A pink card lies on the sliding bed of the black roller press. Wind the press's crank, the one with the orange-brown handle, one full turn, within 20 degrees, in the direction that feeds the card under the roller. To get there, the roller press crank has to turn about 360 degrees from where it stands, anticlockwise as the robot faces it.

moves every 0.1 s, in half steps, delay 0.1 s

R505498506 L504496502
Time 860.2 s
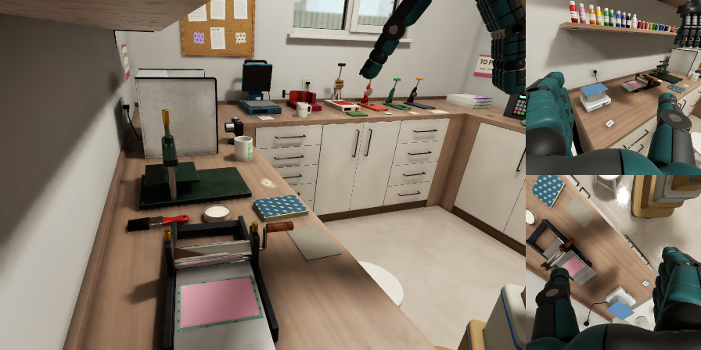C524 R568513376501600500589500454156t500404681i543593684m514593684r486593684l457593684e598446454 L650536250404507529528495596156t500597680i543407683m514407683r486407683l457407683e755552299

R505498506
R503504503496504496500
R499512496491510490500
R493522490485518484500
R488532487480524478500
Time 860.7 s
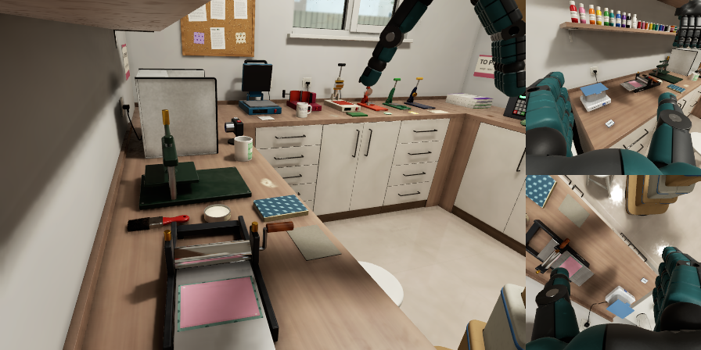C524 R568515374506600495586492450156t500404681i543593684m514593684r486593684l457593684e597448454 L650536250404507529528495596156t500597680i543407683m514407683r486407683l457407683e755552299

R484542482477530472500
R481548482476534468500
R478550485476538465500e467574511
R478554488476542462500e468590518
R478556493478542461500
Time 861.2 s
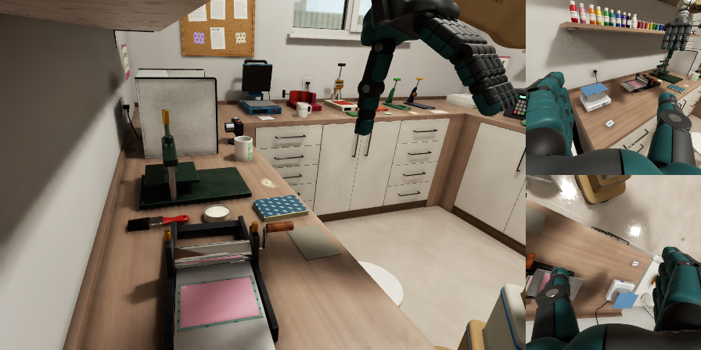C524 R561529366530590469558457431156t500404681i543593684m514593684r486593684l457593684e587466457 L650536250404507529528495596156t500597680i543407683m514407683r486407683l457407683e755552299

R477556499481540464500
R480554502483536467500
R486546505487532471500
R490538507491526475500
R494526505494518484500
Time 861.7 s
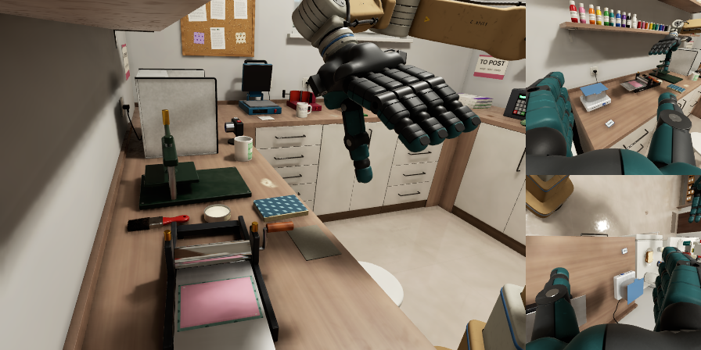C524 R553543364542572445517434426156t500404681i543593684m514593684r486593684l457593684e583486462 L650536250404507529528495596156t500597680i543407683m514407683r486407683l457407683e756552299

R501512504496510493500
R505500506499504499500
hold
hold
hold
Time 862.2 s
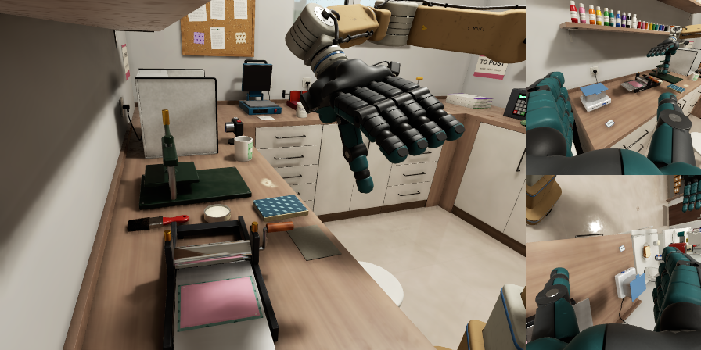C524 R552547364542567439504431427156t500404681i543593684m514593684r486593684l457593684e583492463 L650536250404507529528495596156t500597680i543407683m514407683r486407683l457407683e756552299

R503508503497510494500t500503500i500497500m500497500r500497500l500497500
R497524497494522487500t500508500i500491500m500491500r500491500l500491500
R492542494493534480500t500511500i500488500m500488500r500488500l500488500
R486552491491544475500t500511500i500489500m500489500r500489500l500489500
R481556491487550474500t500510499i500489500m500489500r500489500l500489500
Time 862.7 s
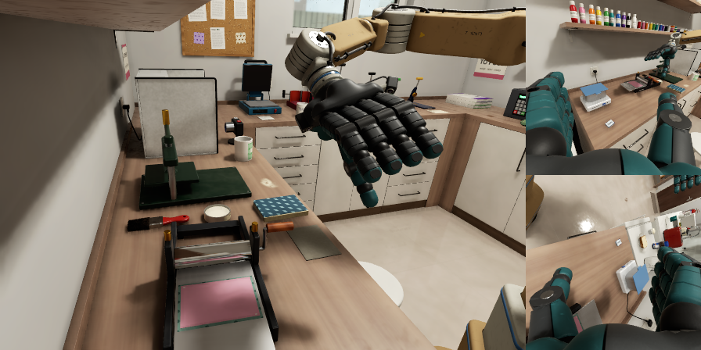C524 R549555361537560429482430431146t500412681i543583684m514583684r486583684l457583684e583496465 L650536250404507529528495596156t500597680i543407683m514407683r486407683l457407683e755552299

R478556490487552477500t500510499i500489500m500489500r500489500l500489500
R476554492490554480500t500510499i500489499m500489499r500489499l500489499
R476550495490554480500t500510499i500490499m500490499r500490499l500490499
R475546499490554482500t500511500i500489500m500489500r500489500l500489500
R474542502489556485500t500511500i500488500m500488500r500488500l500488500
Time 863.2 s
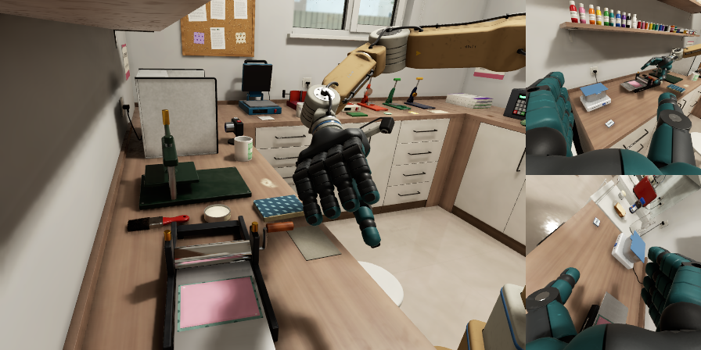C524 R540571358508547412438433459116t500426681i543567683m514567683r486567683l457567683e587507473 L650536250404507529528495596156t500597680i543407683m514407683r486407683l457407683e756552299

R476536506489556488500t500512500i500487500m500487500r500487500l500487500
R478528512491554490500t500511500i500488500m500488500r500488500l500488500
R487514512493540493500t500511500i500488500m500488500r500488500l500488500
R494504511496524496500t500511500i500488500m500488500r500488500l500488500
R498498513497516497500t500511500i500488500m500488500r500488500l500488500
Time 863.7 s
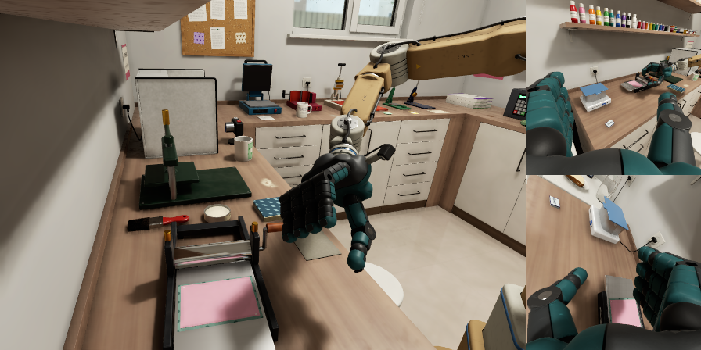C524 R533580359473541413421439496084t500440681i543550684m514550684r486550684l457550684e593517479 L650535250404507529528495596156t500597680i543407683m514407683r486407683l457407683e755552299

R499498514499516499500t500511500i500488500m500488500r500488500l500488500
R498498515499516499500t500512500i500488500m500488500r500488500l500488500
R498494513496516498500t500512500i500488500m500488500r500488500l500488500
R498496515496518498500t500512500i500489500m500489500r500489500l500489500
R496502525497526497500t500512500i500495500m500495500r500495500l500495500
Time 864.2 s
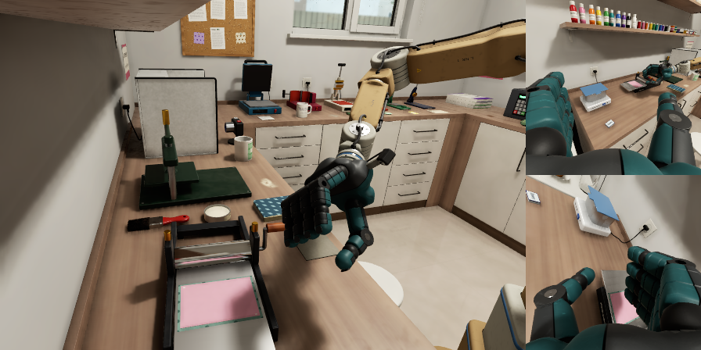C524 R530582360460539417420441510053t500454681i543533684m514533684r486533684l457533684e595520480 L650536250404507529528495596156t500597680i543407683m514407683r486407683l457407683e755552299

R493502531497536494500t500513500i500496500m500496500r500496500l500496500
R492500536496542493500t500502500i500499500m500499500r500499500l500499500
R494498544495548491500t500508498i500495499m500495499r500495499l500495499
R493498549495554491500t500504500i500499500m500499500r500499500l500499500
R496496555495556491500t500506499i500498500m500498500r500498500l500498500
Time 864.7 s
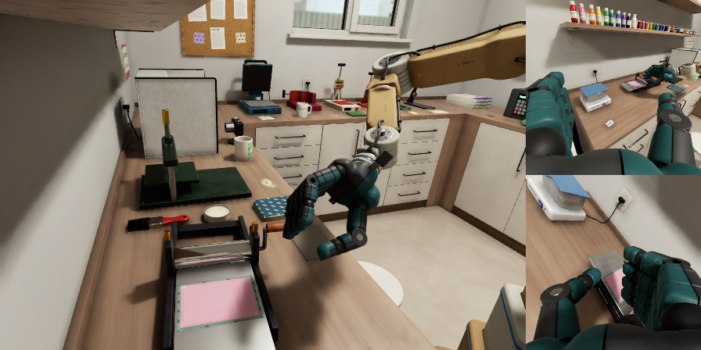C524 R527584369434540436426447543036t500465680i543526683m514526683r486526683l457526683e598524483 L650536250404507529528495596156t500597680i543407683m514407683r486407683l457407683e755552299

R498494561493556490500t500514496i500495499m500495499r500495499l500495499
R501494564493556490500t500502500i500501500m500501500r500501500l500501500
R505494565493556490500t500501500
R512494567493558490500t500497502
R516496569495558488500t500498501
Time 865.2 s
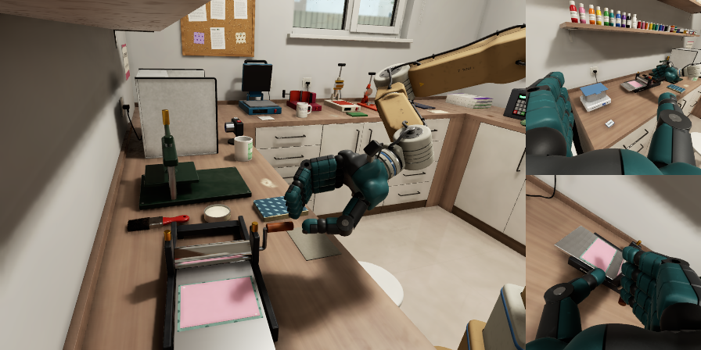C524 R526584387414545475455457578029t500471679i543526683m514526683r486526683l457526683e600531482 L650536250404507529528495596156t500597680i543407683m514407683r486407683l457407683e755552299

R522498569495558488500
R523500568495558488500
R528502564495556488500
R531502558495554488500
R526502544496544490500
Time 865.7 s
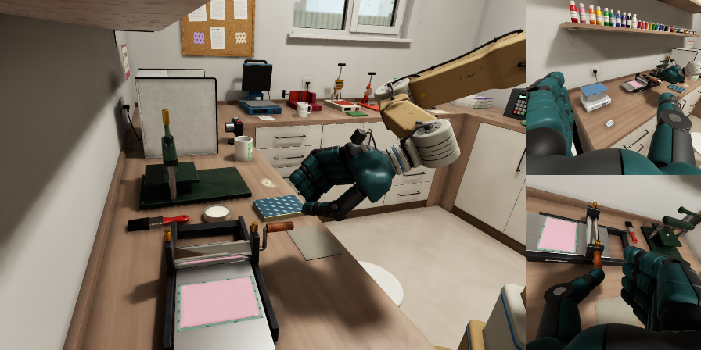C524 R533585406418555518497465594031t500470680i543527683m514527683r486527683l457527683e601540476 L650536250404507529528495596156t500597680i543407683m514407683r486407683l457407683e755552299

R520500528498530491500
R511498512499516496500
R504496504
hold
hold
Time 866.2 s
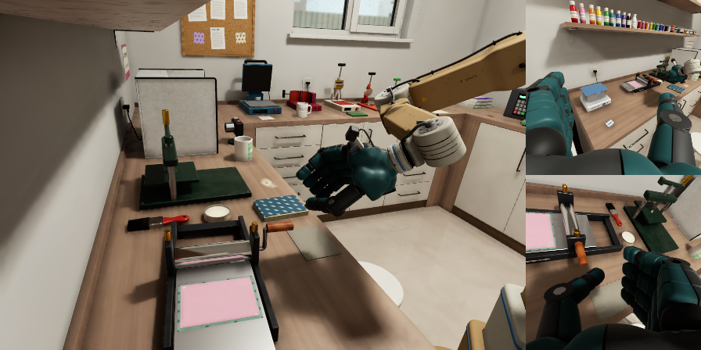C524 R536585411426559532513466593031t500470680i543527683m514527683r486527683l457527683e599544471 L650536250404507529528495596156t500597680i543407683m514407683r486407683l457407683e755552299

R501496501
hold
R503494503
R503492503
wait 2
R485514513
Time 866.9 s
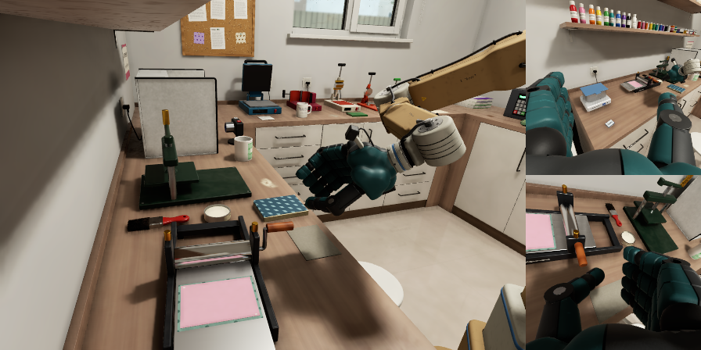C524 R536585411426559532513466593031t500470680i543527683m514527683r486527683l457527683e599543471 L650536250404507529528495596156t500597680i543407683m514407683r486407683l457407683e755552299

R465534524
R453546529500500500500
R450544529
R459534523500500500500
R473522511
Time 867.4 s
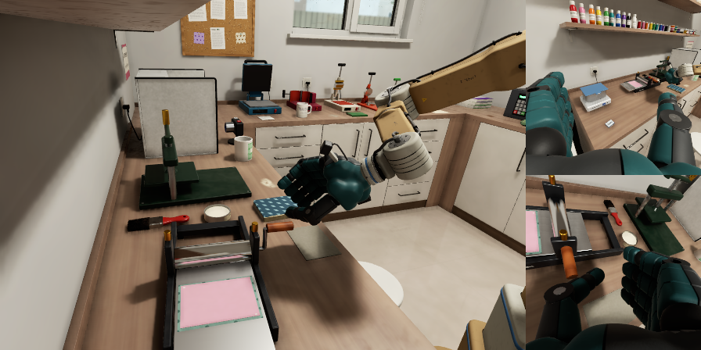C524 R525596417426559533514465593031t500470680i543527683m514527683r486527683l457527683e601544473 L650536250404507529528495596156t500597680i543407683m514407683r486407683l457407683e755552299

R487504474501500499500
R499492439504500499500
R503490422506500500500
R508498425506502500500t500497501
R515508433506502500500
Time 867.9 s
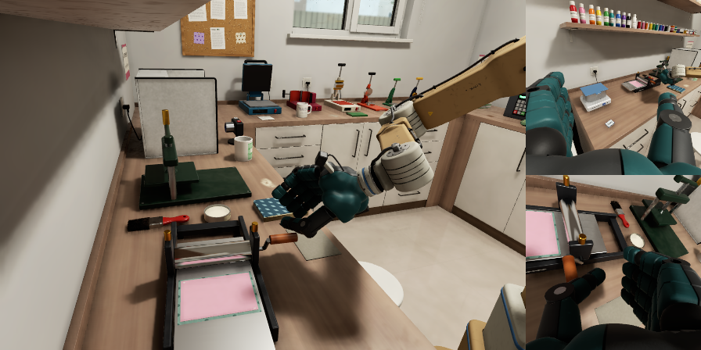C524 R523597405427559534513463592029t500472680i543527683m514527683r486527683l457527683e602554462 L650536249404507529528495596156t500597680i543407683m514407683r486407683l457407683e755552299

R519518440507500502500t500496501
R517530453507500502500
R513542464506500500500
R508550474507500499500t500496501 L503496503
R505552479509498498500
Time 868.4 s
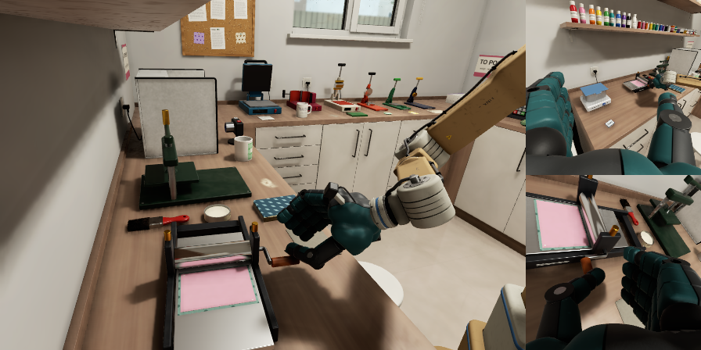C524 R526605392427557538514457589030t500471680i543527683m514527683r486527683l457527683e610569442 L650536250404507529528495596156t500597680i543407683m514407683r486407683l457407683e755552299

R502550493510498499500
R500548508510500499500
R497540524509500498500t500496501
R495528534507498499500 L504496504
R493520546t500499500
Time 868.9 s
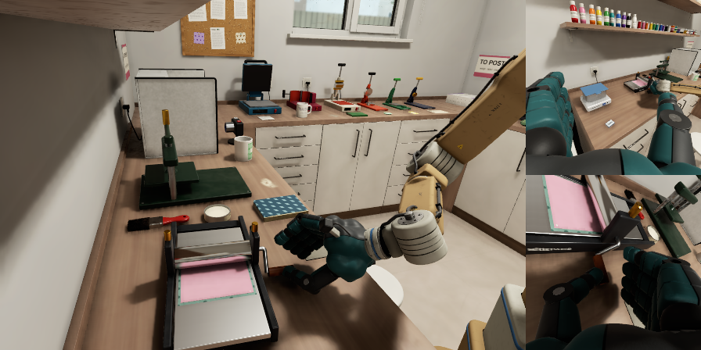C524 R525618393428554543512449585033t500468681i543527683m514527683r486527683l457527683e615575435 L650536249404507529528495596156t500597680i543407683m514407683r486407683l457407683e755552299

R491516556504500499500
R488506562511502498500t500501500
R487494563519502497500t500503500
R489480556517500498500
R491470543510500499500t500504499
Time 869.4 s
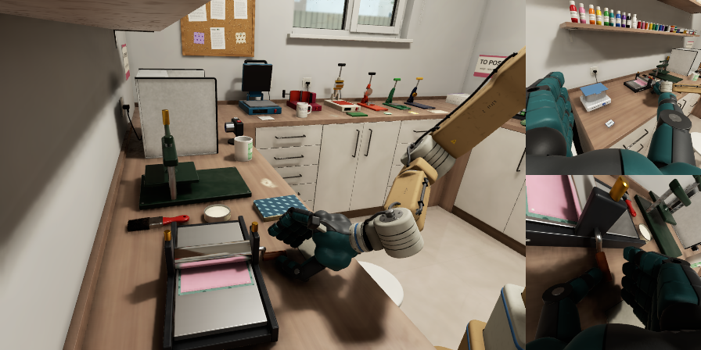C524 R522621407429551548511441580035t500466681i543527683m514527683r486527683l457527683e614573443 L650536250404507529528495596156t500597680i543407683m514407683r486407683l457407683e755552299

R497482521t500505499
R501500501t500505499
R503512500499502501500t500505499
R501512507494502503500t500504499
R497504521493500501500t500501500
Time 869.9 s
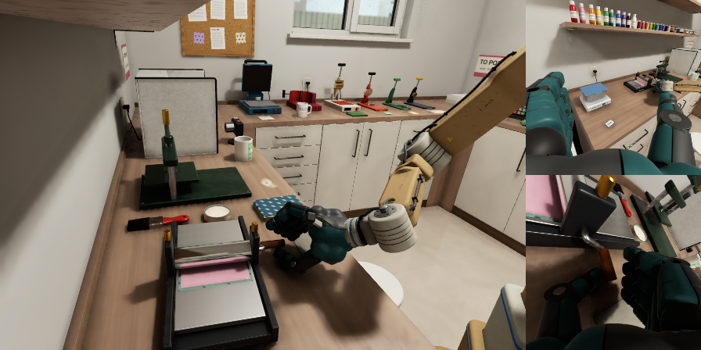C524 R521620411429550549512440579031t500470680i543527683m514527683r486527683l457527683e613571446 L650536250404507529528495596156t500597680i543407683m514407683r486407683l457407683e755552299

R494488529491498502500
R493466528489496502500t500499500
R491450519486494502500
R485442511483486502500
R484440501483478502500
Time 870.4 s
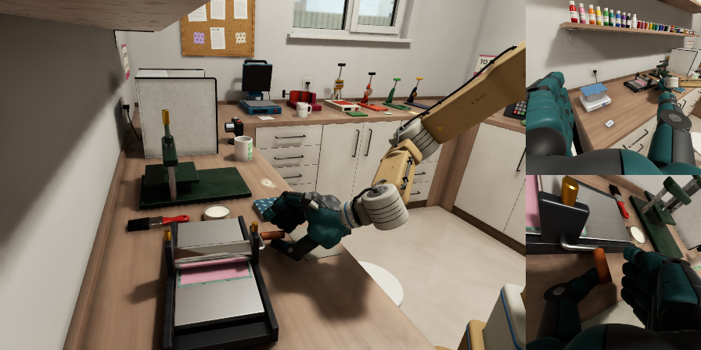C524 R518615416426554541509449585033t500468681i543527683m514527683r486527683l457527683e610565457 L650536250404507529528495596156t500597680i543407683m514407683r486407683l457407683e755552299

R488448492482476500500
R492458485482478500500t500503499
R497476481484486501500
R503492479484492501500t500504499
R507500475483496499500
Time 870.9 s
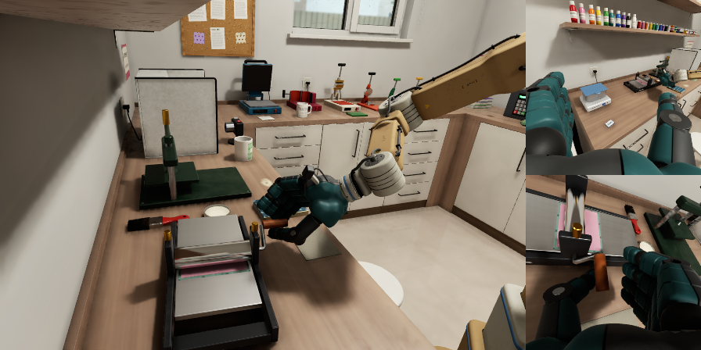C524 R515607413421558519494462592033t500468680i543527683m514527683r486527683l457527683e604549472 L650536250404507529528495596156t500597680i543407683m514407683r486407683l457407683e755552299

R508502474486498499500
R510494472489500499500t500501500
R510482472489500499500t500499500
R510468469490500498500
R512460465493500498500
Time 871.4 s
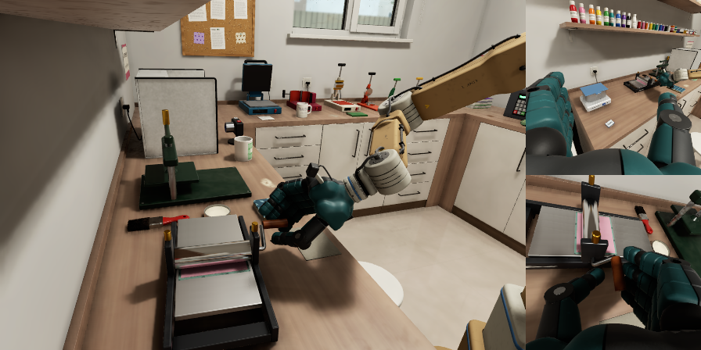C524 R517605405421561511493474596031t500471680i543527683m514527683r486527683l457527683e604549472 L650536250404507529528495596156t500597680i543407683m514407683r486407683l457407683e755552299

R514458455493498501500m500499500
R512464454493500501500
R510476469494500500500r500498500
hold
R503494500
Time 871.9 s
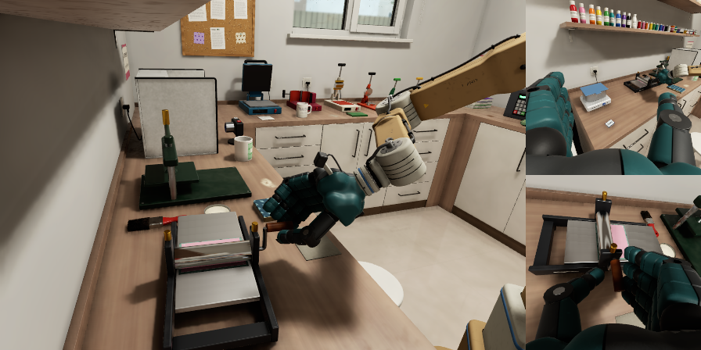C524 R519598396422562508493479597033t500470680i543528684m514528684r486528684l457528684e601548468 L650536249404507529528495596156t500597680i543407683m514407683r486407683l457407683e755552299

R503494500r500497500
R504494502t500496501i500503500m500503500r500501500l500503500
R510496508t500491501i500508500m500508500r500508500l500508500
R519496518t500485501i500514500m500514500r500513500l500514500
R538490525504500502500t500482500i500517500m500517500r500519500l500517500
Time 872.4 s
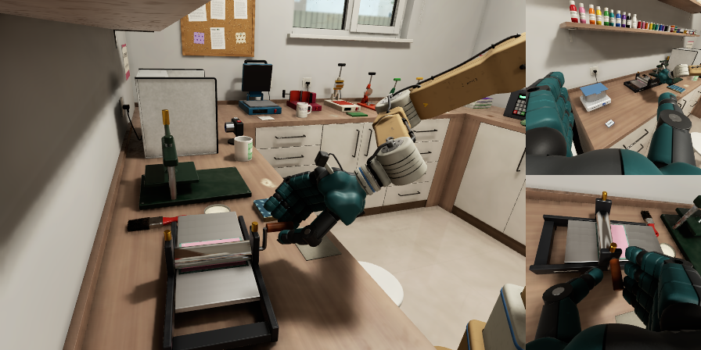C524 R519598396422562507493479598037t500468680i543530684m514530684r486530684l457530684e601548469 L650536250404507529528495596156t500597680i543407683m514407683r486407683l457407683e755552299

R554482524507500502500t500480500i500519500m500519500r500519500l500519500
R567474512511500503500t500479500i500519500m500519500r500519500l500519500
R572466497515500502500t500482500i500515500m500515500r500515500l500515500
R567458488515502502500
R555454486514502504500
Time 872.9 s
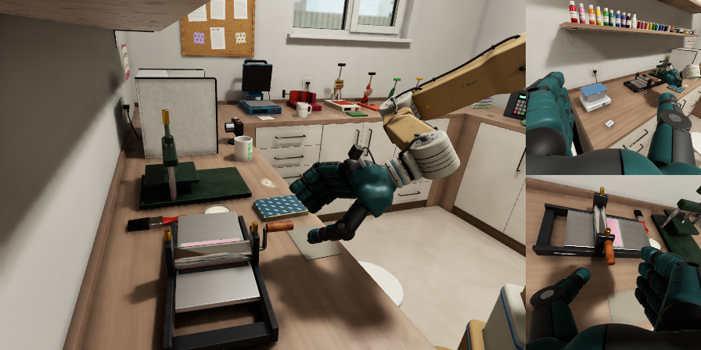C524 R536592399420559512492470595090t500442681i543558684m514558684r486558684l457558684e605550473 L650536250404507529528495596156t500597680i543407683m514407683r486407683l457407683e755552299

R537460491511502503500
R523468493508502503500
R511480498
hold
hold
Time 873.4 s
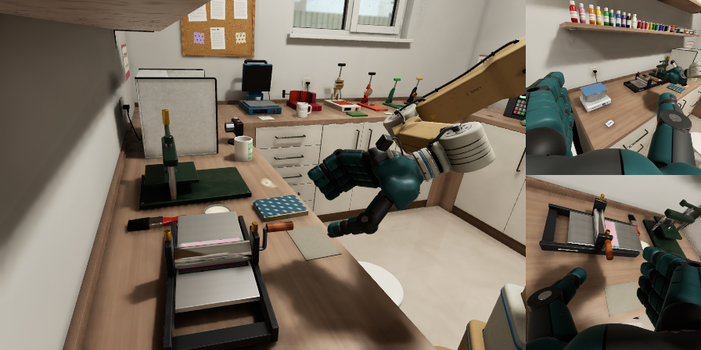C524 R543585397419557517494463593097t500437681i543560684m514560684r486560684l457560684e608557467 L650536250404507529528495596156t500597680i543407683m514407683r486407683l457407683e755552299

hold
hold
hold
hold
R504494502
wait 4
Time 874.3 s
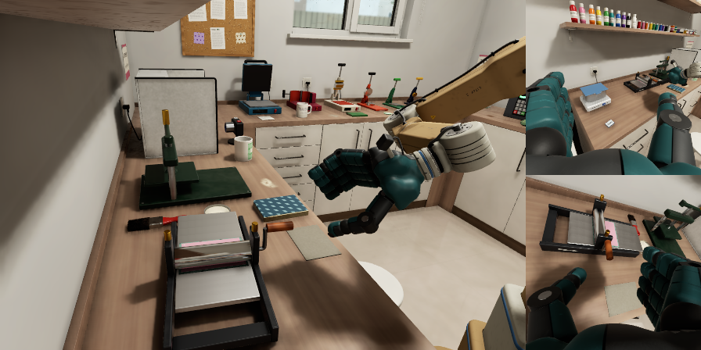C524 R543585397419556517494463593097t500437681i543560684m514560684r486560684l457560684e608557467 L650536250404507529528495596156t500597680i543407683m514407683r486407683l457407683e755552299

hold
hold
hold
hold
hold
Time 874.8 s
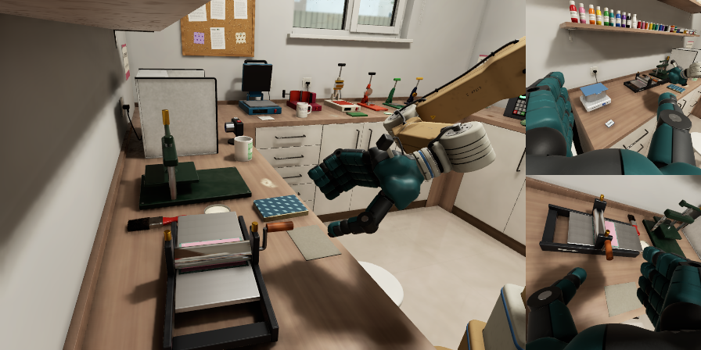C524 R543585397419556517494463593097t500437681i543560684m514560684r486560684l457560684e608557467 L650536250404507529528495596156t500597680i543407683m514407683r486407683l457407683e755552299

done
